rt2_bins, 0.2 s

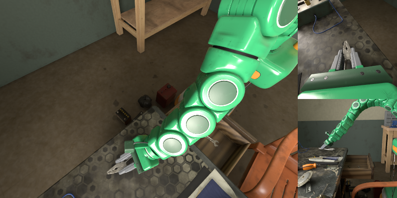R 877 -4 790, 73 -22 -65, -30 -95 -1, 25. Camera 842 62 1293, -34 -34 -88, -75 66 3

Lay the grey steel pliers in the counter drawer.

0 123 129 141 128 128 128 255
